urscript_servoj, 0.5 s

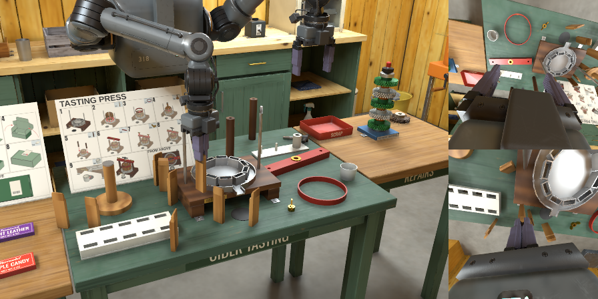R joints 110 7 -117 79 -70 23 142, 547 -43 979, 1 0 -100, -33 94 -1, 6. L joints 145 32 -140 89 -78 44 131, 518 315 1175, 0 0 -100, 0 -100 0, 94. Torso joints 549. Base. Camera 1594 -434 1518, -83 36 -42, 40 92 1
servoj([1.9251, 0.1264, -2.0447, 1.3808, -1.2151, 0.4084, 2.4808]) # right
rq_move(239) # right
servoj([2.5253, 0.5607, -2.4418, 1.5524, -1.3592, 0.7682, 2.2916]) # left
rq_move(0) # left
set_torso([0.549])
set_base([0.000, 0.000, 0.0000])

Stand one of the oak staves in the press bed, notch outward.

servoj([1.9695, 0.0701, -1.9547, 1.5497, -1.2293, 0.3935, 2.4206]) # right
rq_move(255) # right
servoj([2.5250, 0.5603, -2.4411, 1.5525, -1.3589, 0.7680, 2.2927]) # left
set_base([0.000, 0.000, -0.0001])
